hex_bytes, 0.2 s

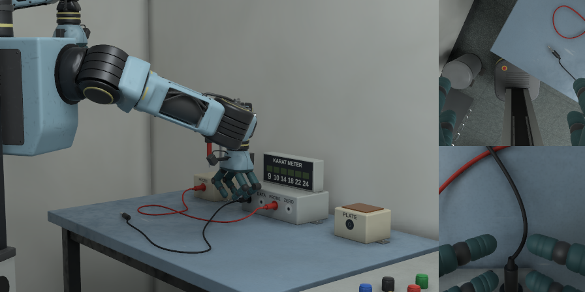R 39 400 1806, -4 100 -2, -62 -1 78, 22, tips 19 -19 109, 19 19 109, -19 19 109, -19 -20 109. L -376 86 1835, 0 100 0, 93 0 -36, 112, tips 19 66 131, 19 -66 131, -19 -66 131, -19 66 131. Base. Camera 435, 0 14 99, 100 0 0

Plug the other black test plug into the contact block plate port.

98580E7267EF8147C5CD5800800800800800800800800800800800800800800800800800800000800800800800800800800800800800800800800800800
